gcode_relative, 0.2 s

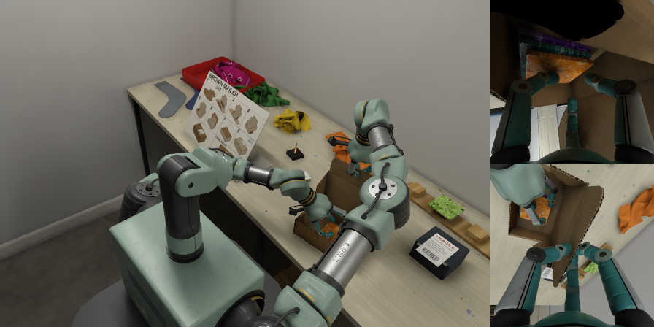R 666 21 256, 23 7 -97, 97 0 23, 0, tips 0 -10 146, 5 3 145, -5 4 146. L 607 17 59, 49 -47 -74, 53 83 -18, 47, tips 0 31 147, 27 -16 147, -27 -16 147. Base. Camera -175 -395 984, 52 57 -63, 76 -65 3

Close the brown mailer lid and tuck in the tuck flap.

T1 G91 G1 X0.0 Y0.0 Z0.0 A0.0 B0.0 C0.0 S31.0
T2 G91 G1 X0.0 Y0.0 Z0.0 A0.0 B0.0 C0.0 S46.9
